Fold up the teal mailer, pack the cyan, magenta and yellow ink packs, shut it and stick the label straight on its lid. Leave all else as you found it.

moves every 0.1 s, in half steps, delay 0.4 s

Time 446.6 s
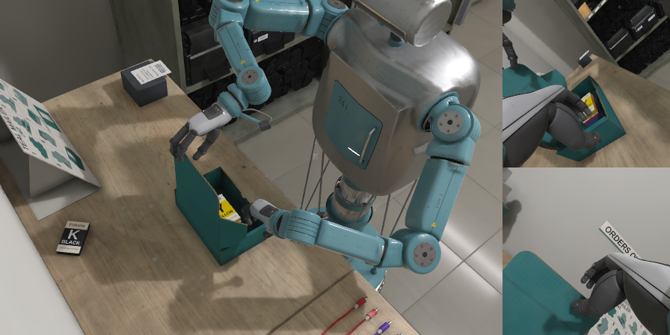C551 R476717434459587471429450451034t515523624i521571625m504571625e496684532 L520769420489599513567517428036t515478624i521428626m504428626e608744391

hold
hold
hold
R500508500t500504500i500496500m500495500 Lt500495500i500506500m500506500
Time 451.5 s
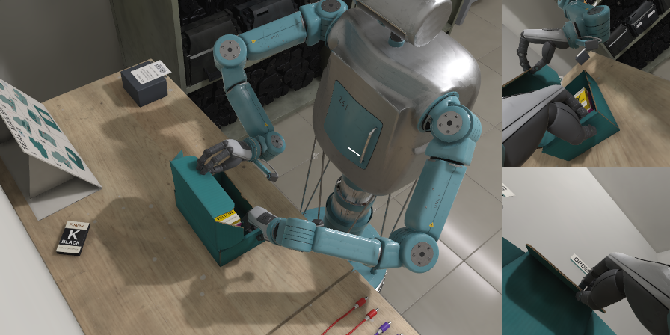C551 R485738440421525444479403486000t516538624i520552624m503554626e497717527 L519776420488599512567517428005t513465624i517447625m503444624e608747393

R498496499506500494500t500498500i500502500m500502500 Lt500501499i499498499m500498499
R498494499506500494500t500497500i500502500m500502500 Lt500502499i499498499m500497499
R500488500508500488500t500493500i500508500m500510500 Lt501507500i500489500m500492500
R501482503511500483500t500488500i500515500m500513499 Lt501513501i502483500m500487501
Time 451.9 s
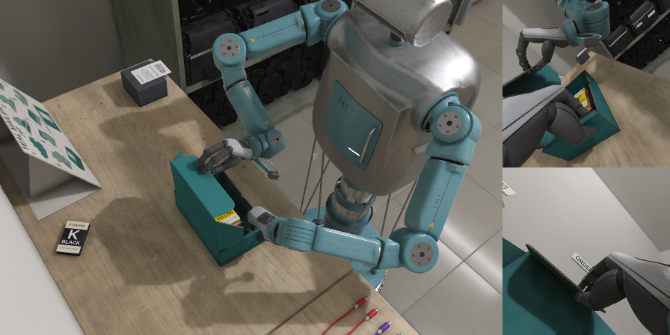C551 R485738440422529445476404484003t516536624i520554625m503555626e497716528 L519776420488599512567517428008t513467624i518445625m504442625e608747393

R502476501512500482500t500484500i500522499m501518498 L500502500t501516501i503481501m500484501
R503472502514500483500t500482500i500526498m501518499e492466512 Lt501517500i503482500m500483500
R512464508514500478500t500482500i500520499m501518500e492458512 L502486501t501518500i502483500m500483500
R520458513517500475500t500482500i500514501m501516501 L502466501t501518500i501483500m501483500
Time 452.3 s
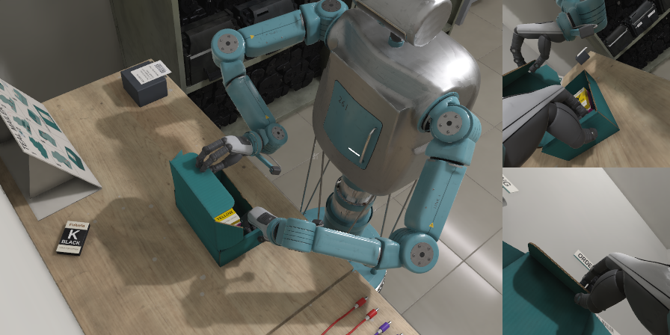C551 R485736440424536446470407479015t516531624i521561625m503562626e496714529 L519776420488599512567517428020t514471624i517438625m504436625e608747393

R523458516518500473500m501511501 L500452500t500517500i501484500m501483500
R522460514521500473500 L500448500t500510500
R518462512522500471500m500502500 L500448500
R517466511520500470500i500499500e501460506 L500450500m500499500
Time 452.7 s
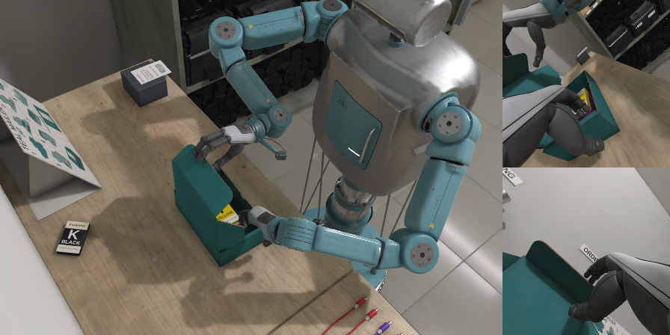C551 R487730442430552451457415470063t515510624i521589624m504585625e494707532 L519775420488599512567517428064t515493624i521414625m504414625e608747393

R512480508513500480500e500468507 L500468500
L500488500
hold
R498502499
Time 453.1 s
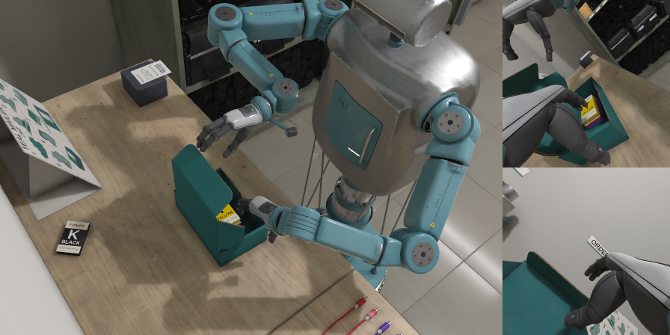C551 R492723445443572460441430459078t515500624i521594625m504593625e493699535 L519764420488599512567517428090t515506624i521401625m504401625e606744391

hold
hold
R479510524504488493500 L503484481507502504500
R456520548509474487500 L506470463514502512500
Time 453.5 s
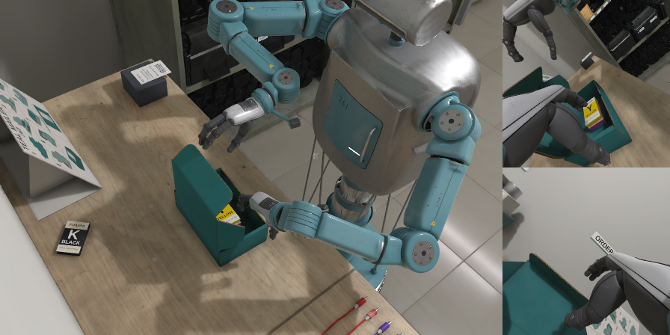C551 R493721446447577463437436456078t515500624i521593625m504593625e493695536 L519761420488599512568517428090t515506624i521401625m504401625e606742390

R444524562512468482500 L506462456516500513500
R447524561514468483500e507498630 L506462456516500513500
R448524559513468484500e518492618 L508462452516500513500
R448524557512468482500 L507464454517500511500
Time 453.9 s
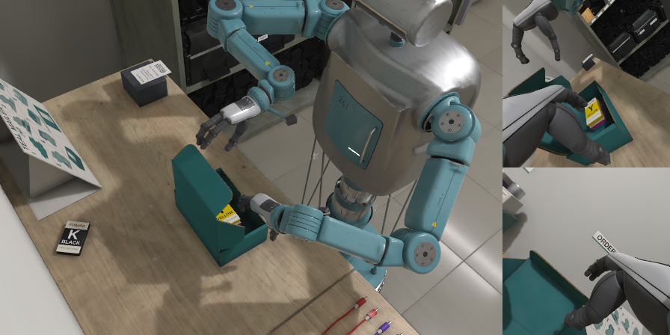C551 R490722449452579462438439451078t515500624i521593625m504593625e493695540 L520759417486598516567521428090t515506624i521401625m504401625e606741390

R448522557512468482500 L506464456517502511500
R449524555512468482500 L504464457516502513500
R455524542511468483500 L501468462514500512500
R459520528510470485500 L499472468514500512500
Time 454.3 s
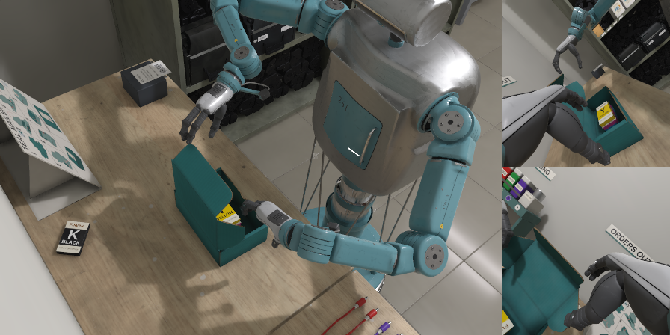C551 R480728461471588461445452432078t515500624i521593625m504593625e493695567 L521751408477594527564535432090t515506624i521401625m504401625e609741388

R463520509510472485500 L491476477514500512500
R466522489511470483500 L480478487514500512500
R472524469512468482500 L472482496515500510500
R478526457512466482500 L467484499517500511500
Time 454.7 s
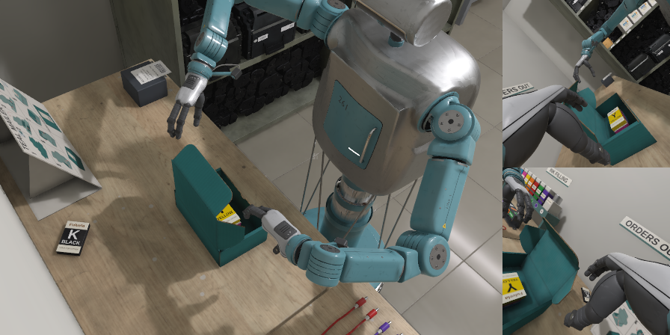C551 R470733472491593465457464417078t515500624i521593625m504593625e498692580 L521743400469588537560548436090t515506624i521401625m504401625e610739387

R480524451511466483500 L464484503516500513500
R480524451511468483500 L466486504516500513500
R481524453512470486500 L469488503514500512500
R480522458511474488500 L472488503512500511500
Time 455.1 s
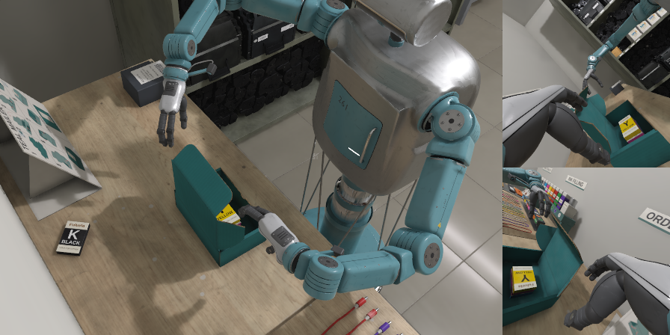C551 R464738469509596473472476407078t515500624i521593625m504593625e495693572 L517738398462580546555560442090t515506624i521401625m504401625e606738388

R483518464508478488500 L476488503511500509500
R492512480504488493500 L486494503
L494498501503500502500
hold
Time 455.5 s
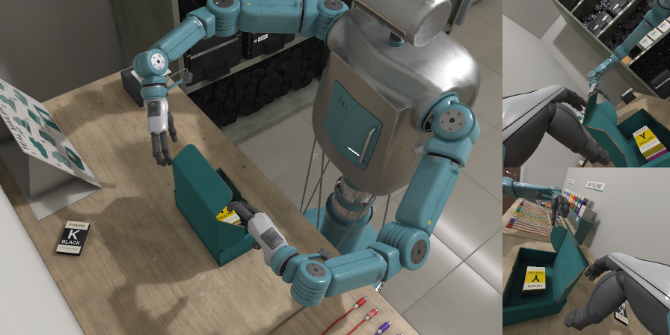C551 R461743459525596485493486401078t515500624i521593625m504593625e492699549 L509735399456571555549570449090t515506624i521401625m504401625e599738391

hold
L500500500
hold
hold
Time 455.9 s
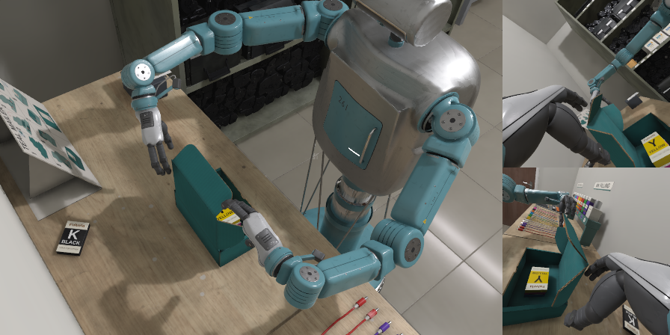C551 R460745456531595490500489401078t515500624i521593625m504593625e494702532 L507734400454567558547574452090t515506624i521401625m504401625e596738392

R497500501
R497500501
hold
hold
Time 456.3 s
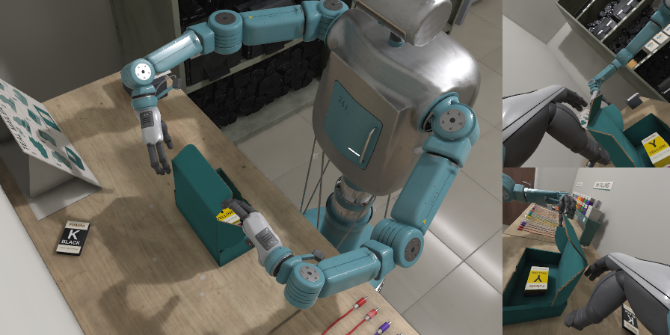C551 R459745456530595490500489401078t515500624i521593625m504593625e494702533 L507734400453567558547574452090t515506624i521401625m504401625e596738393

R517500478501496503500 L483500525497502498500
R534500456501492503500 L466500547495504497500
R541500446501492503500 L461502555494504498500
R535500451501494503500 L465502549494502498500
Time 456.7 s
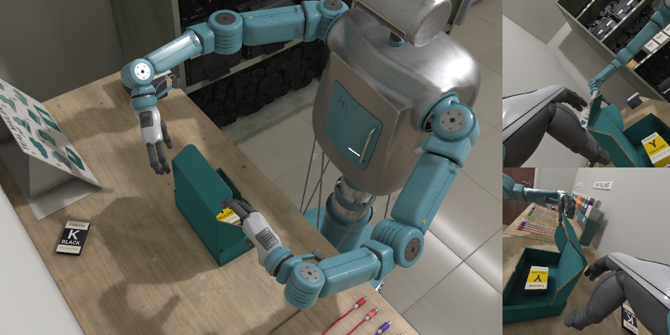C551 R459745456530595490500489401078t515500624i521593625m504593625e494702532 L507734400453567558547574452090t515506624i521401625m504401625e596738393

R532500459499494504500 L473502544495504497500
R528498466498492503500 L476500539493504496500
R522500481498490503500 L486504532486510496500t500498500
R519502493497488505500t500503501e500496507 L498508528477518494500t500498500
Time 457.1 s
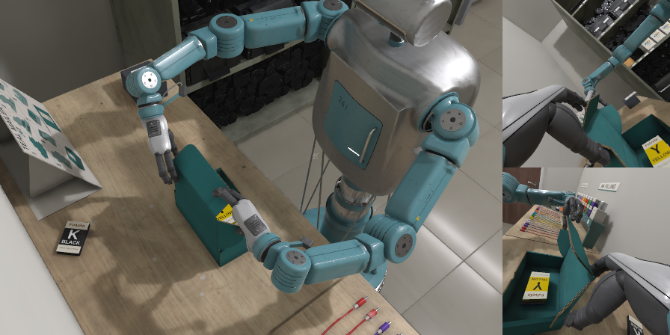C551 R465745447529595491504490401078t515500624i521593625m504593625e495702529 L500734409456570556547572448090t515506624i521401625m504401625e592738395

R517504507491490506500e487498530 L513514528473524494500
R522504514486492503500t500504501 L522518529471524493500t500497501
R525508519484492502500t500505501i501500501 L528522531472524496500t499496501
R527510521484492502500 L531526533473524497500
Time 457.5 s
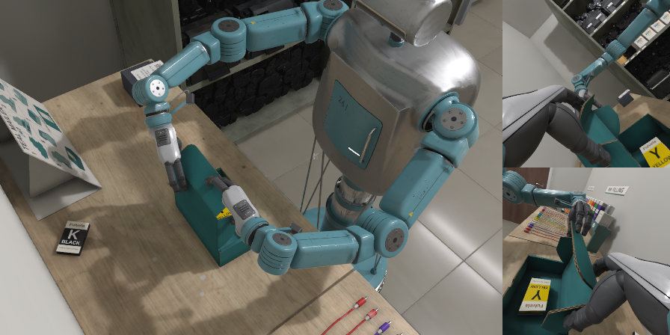C551 R471745442527596492511489401080t515498624i520593625m504593625e496702524 L497735416462576553546565440092t515508624i521400625m504401625e587736398

R529514522483492501500t500505501 L534530532478522500500e512508493
R530518523483490501500i501498500m500499500 L536534529484520502500
R532522524482488502500t500508501i500495500m500497500 L537538524491520503500t498496501i500501501
R530524523482486502500t500514501i500491501m500495500 L535540523492520504500i500501500
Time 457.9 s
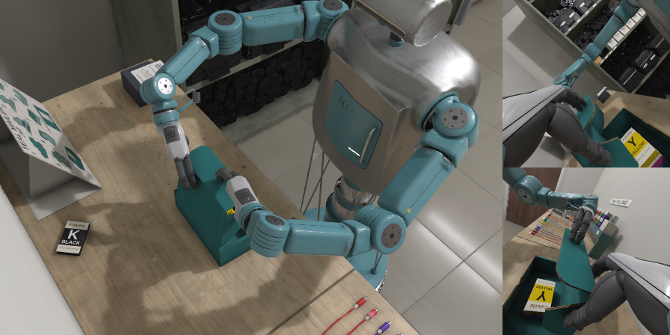C551 R475746445524596485518480404080t515499624i520594626m504593625e494703533 L502739422473587542536549421091t516507624i521400625m504401625e585732397

R525526524483486503500t500516501i500490501 L534540521492520504500m500501500
R519526522488488504500t500511500i500493500 L532536514491516503500t498497500
R510516514493492503500t500505500i501496500 L520522506493510503500t498497500i500499500m500502500
Rt500501500i501498500
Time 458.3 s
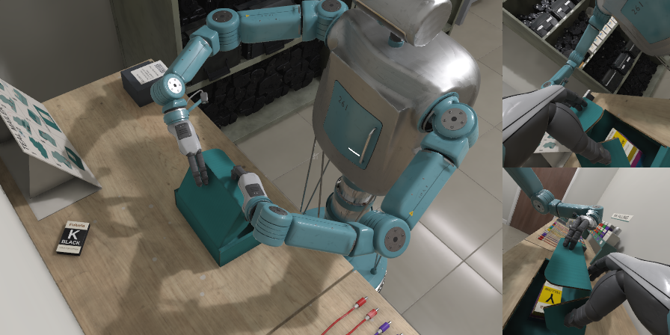C551 R482750449524594475525469408076t515501625i520592626m504592625e492708545 L510746427477590536523541412091t516506625i521400626m504399625e588735396

R502502501t500500499i501498500 Lm500503500
Rt500499499i501499500 L498500499m500503501
Rt500499500 Lt499498501
Ri501500500m500501500 Lt499499501m500504501
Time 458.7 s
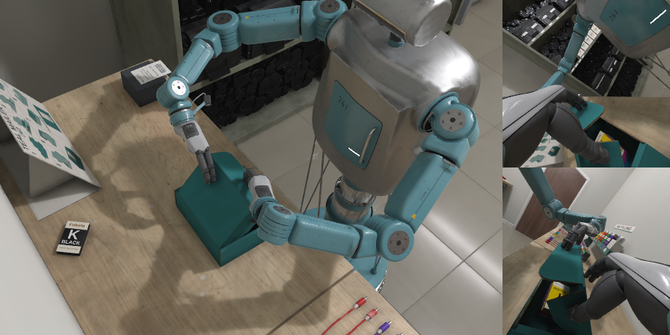C551 R485754453524592469532462413065t516508626i520588626m504589625e493714551 L515752429478592533514537408090t515505624i521401625m504399625e591739396

Rt500501500
Rt500501500
Lt500497501i500502501m499501500
Rt501500500 Lt500494501i500504501
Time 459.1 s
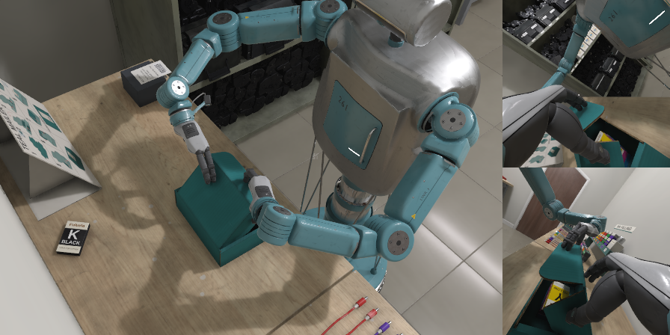C551 R485754453524592469532462413070t515504625i520589626m504589625e493714551 L515752429478592534513537408090t515505625i521401625m504400626e591739396

hold
R500504500495500497500 L501506498506502502500m500502500
R495512504483498493500t500501500 L504514493521504504500t499497500
R492518509475498491500e510540514 L509520489532506507500
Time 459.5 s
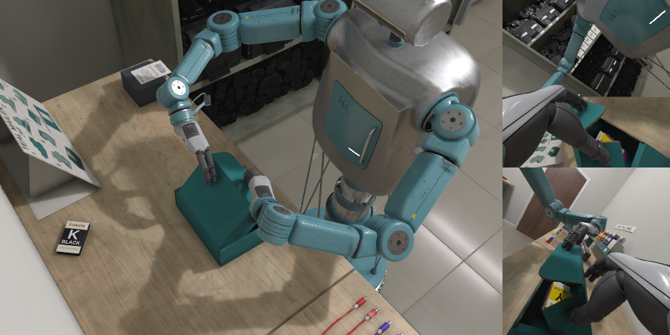C551 R485754453524592470532463413071t515503625i521589626m504589625e493714551 L515752429478592533514537408089t516505625i521402626m504400626e591739396

R492520509471500490500 L511524488534508506500i500501500m500503500
R492520509471500490500 L508524488533508508500t499498500i500502500
R492520509470500487500e523564501 L507522490533508508500i500503500
R492520509468500486500e528570497 L508522491532508507500t500498500i500502500
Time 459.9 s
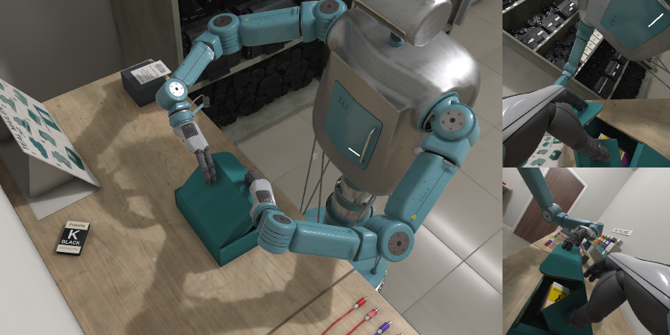C551 R485755453528589463532455416072t515502624i521589626m504589625e493717552 L516753429477588542511546412085t515502625i521404626m504401625e592740397

R492520512468502486500e531568494 L508522488527510506500t500499500i500501500
R496516509473502489500e526552491 L504520493517508504500t500501500
R498510506486498496500e515528488 L500512500498502499500i500500499
R503506499498494503500e504508486 L499512509482494495500t499502500i500499500m500501500
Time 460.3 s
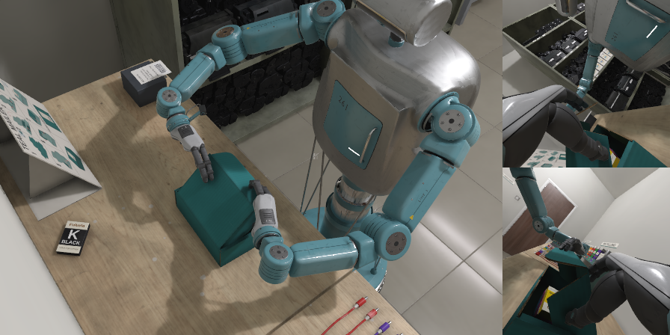C551 R483758454535576445527436428072t515502624i521589626m504589625e497728554 L518757427475573564503566425083t515501625i521405626m504402625e592744400

R505504496504492508500e499498487 L497512512471490493500
R505504496508492510500 L494512516467490492500t500504499i500499500
R505506496509492508500 L492514516465490491500t501504499
R506506494509490508500t500499500e497494486 L491514513463488490500
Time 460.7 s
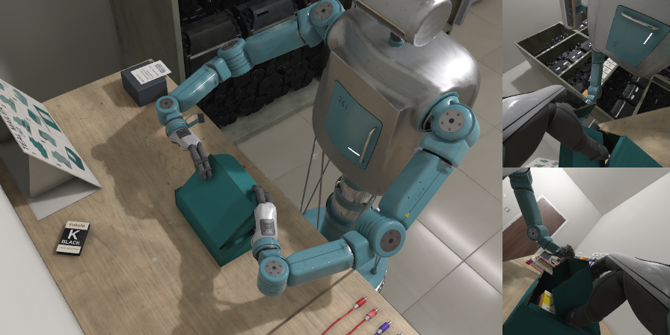C551 R483761456539565435523424439071t515503625i521589626m504589625e502738552 L518760427477568570499571430082t515500625i521405626m504401625e589744402

R506504494509490511500e497494486 L491516511465486488500i500499500
R506506494511492512500e495490489 L491516511467484488500
R508506496511492512500 L489518509467484488500t502504500
R508506496513490513500 L492518509466488489500
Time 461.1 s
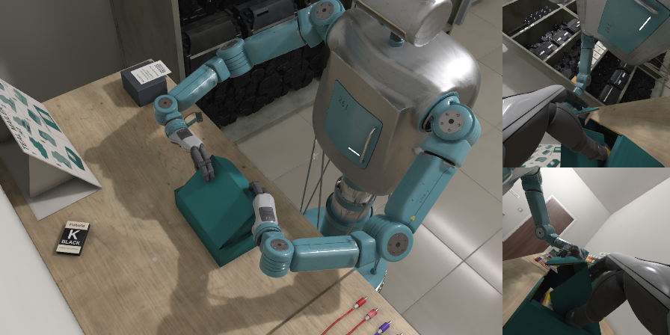C551 R483761455538571440532429437070t515504625i521589626m504589625e501737550 L517762429476583550507553416083t513500625i521404626m505400625e594745400

R511508495515488517500 L493520507463494490500
R512510493519486522500 L498520506464500493500t502505499
R512512493519486525500 L501520506463506497500
R512514493517488521500t500498500i501502500m500504500 L502518508469508499500
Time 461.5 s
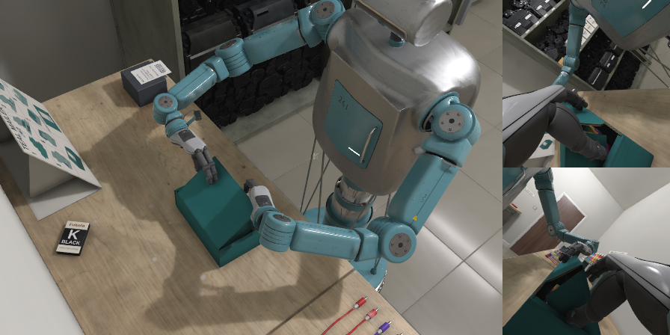C551 R485762455535578448542437434070t514504625i521589626m504589625e500735548 L516765431479594527519531407083t513499626i521403626m506400625e595744398

R508514498511492512500 L498512506482504498500
hold
Rt501499500
hold
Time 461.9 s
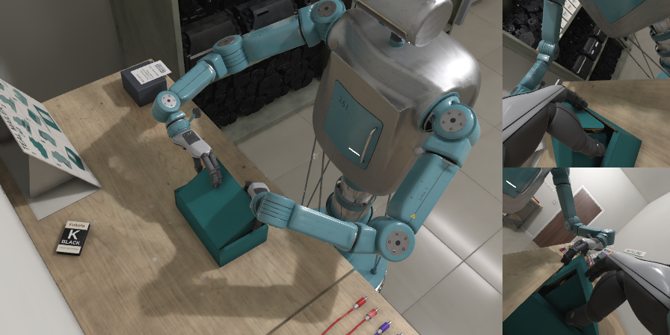C551 R486763454526588460556452432073t515503625i519592625m504590625e498730545 L516768431481598505517508402078t512495625i521403626m505399625e593741397

R504508501i503499501 L496506502
R506508502501494506500 L506496506t503510499i500499500m499501500
R508510503503488509500 L517484507t503512499i500497500m499499500
R511510502509486518500i504497500 L531468494t503513499i500495500m499497500
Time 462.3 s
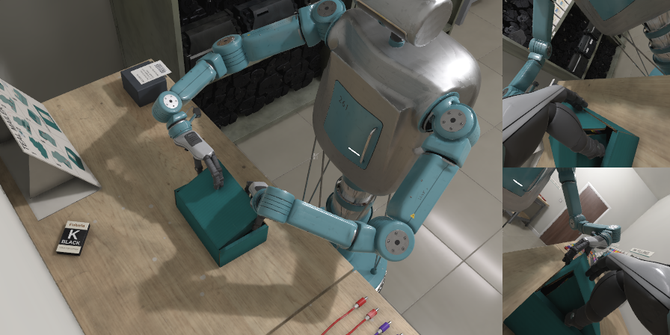C551 R487763454525590463558456432078t515501625i519594625m504593625e498729544 L517768431481598501516504401078t512495625i521403626m505400625e593741397

R512514501516490523500i504494501 L540456476t502514498m500497500
R509510497519492525500i503493501 L545452465
R506506499519494525500i502494501e490470493 L541456465t501503499
R503504499512496518500i501495500 L527472477e520482477
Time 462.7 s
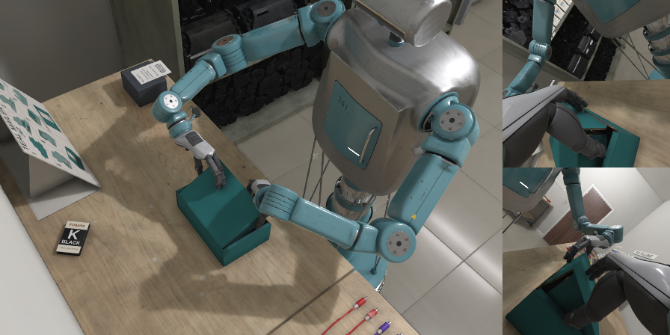C551 R487763455523591464563458434080t515501625i520599625m504593625e497729544 L519767432481598501516504401081t513496626i521400626m504400625e594741396

L510488492t500499500
Ri499496500
L499500502
hold
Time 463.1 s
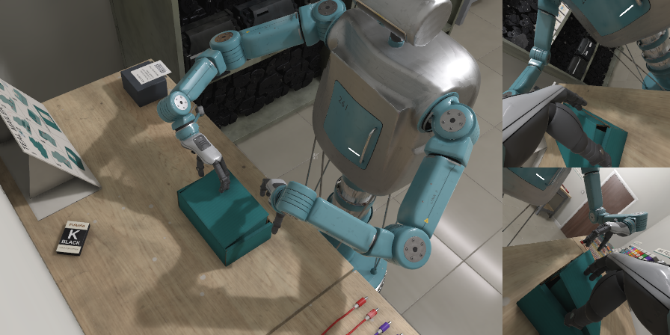C551 R488766455508597477572478434078t515501625i523594625m504593625e496724542 L528757425482598500516503401096t515509624i521398625m504398625e600738391

R500504500504500505500i499497501 L508494491
R502506501512498515500 L522482474
R503508502516496523500 L534470460
R503508502518496527500 L537466455
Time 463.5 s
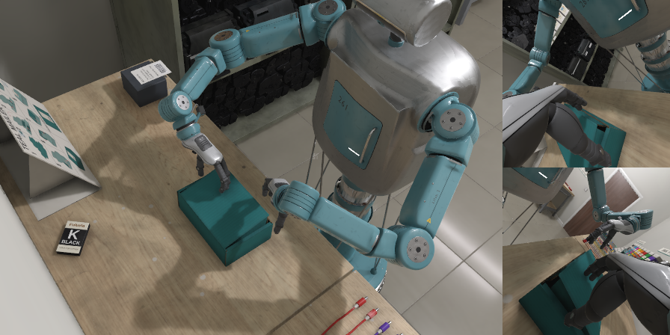C551 R488766455507597478572480434077t515501625i522593625m504593625e496723542 L528757425483599500516503401096t515508624i521398625m504398625e601737389

R503510502517496528500i500497500 L530472462
R502510501517496528500 L516484479
R502510501514498522500
R500506500508500513500
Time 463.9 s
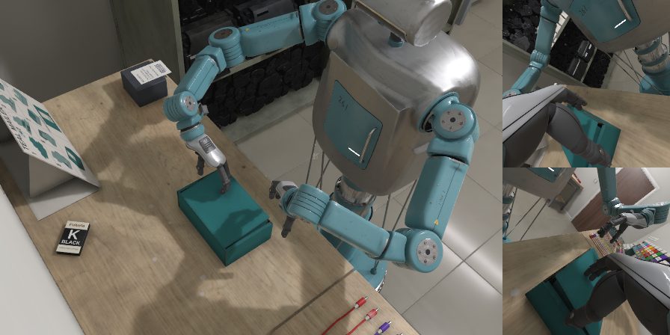C551 R489767455496599486575493434077t515501625i521593626m504593625e495721542 L533752419483598500516503401096t515508624i521398625m504398625e604735387

R499504502i500499500
hold
hold
R496488507t500498500i500501501m500502500
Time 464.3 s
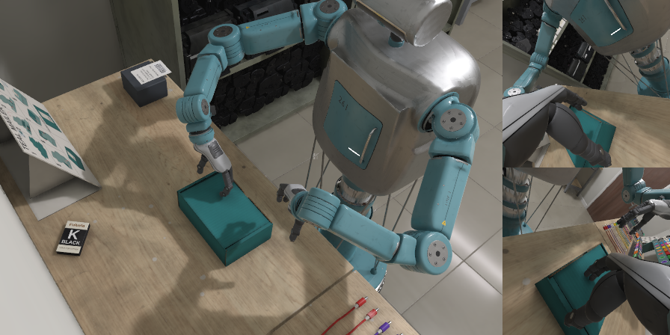C551 R489768456479598496576513436077t515501625i521592625m504593625e494717540 L537749415483598500516503401096t515508624i521398625m504398625e608733384

R491468513t500497500i500502501m500503500
R488452514i500503500e492468512
R491454513e493470510
R494470508
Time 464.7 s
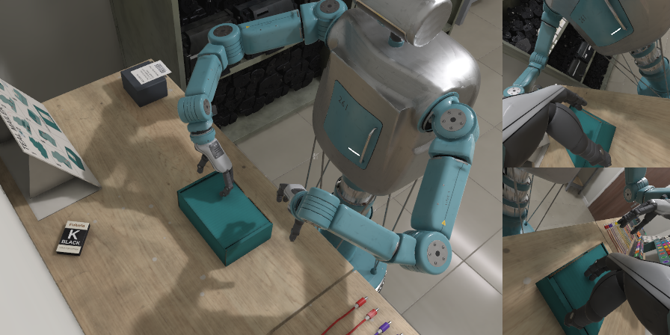C551 R488768456479598496576514436077t515501625i521592625m504593625e494717539 L537749415483599500516503401096t515508624i521398625m504398625e608733384

hold
R500500500501498498500
R500500500
hold
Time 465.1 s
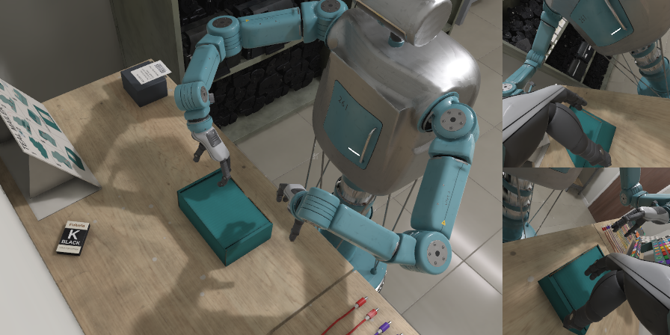C551 R486759459478597497575515436083t515498625i521595626m504596625e493712542 L537749415483599500516503401096t515508624i521398625m504398625e608733384

hold
R477486528489516498500t500505500i500495500m500494500 L492504473502484497500t500492501i500505500m500506500
R452472557480532494500t500511500i500490500m500489500 L485508444502466494500t500486501i500511500m500511500
R441474574477538492500t500511500i500489500m500488500 L480510433503458492500t500487500i500511499m500512500
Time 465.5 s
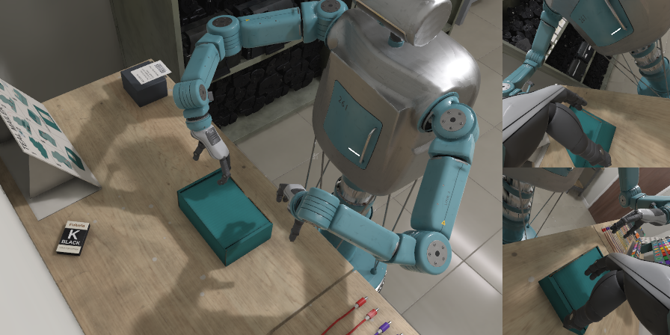C551 R486759459479598497576514437083t515498625i521595626m504596625e493711542 L537749415483599500516503401096t515508624i521398625m504398625e608733384

R442484572477538492500t500510500i500489500m500488500 L480512433503456492500t500489500i500510500m500512500
R442494569477538492500t500510500i500489500m500488500 L481512432504456493500t500489500i500511500m500512500
R442498569477538494500t500510500i500488500m500488500e523506592 L481512432504458493500t500487500i500513500m500512500
R442500572477538494500t500510500i500488500m500488500e528502588 L481510432503458492500t500489500i500511500m500512500
